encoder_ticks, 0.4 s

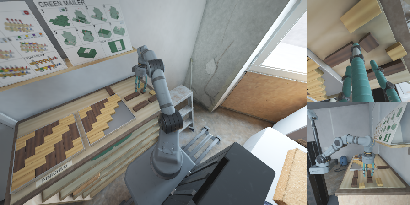R joints 48 -29 49 51 -20 104 -61, 607 -201 72, -3 24 -97, 14 -96 -24, 64. Torso joints 678. Base. Camera 2 120 660, 52 -41 -75, -62 -79 0
2591,1721,2608,2631,1818,3229,1349,64,678,0,0,2048

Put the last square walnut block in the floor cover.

2558,1781,2659,2562,1792,3253,1310,64,678,0,0,2048
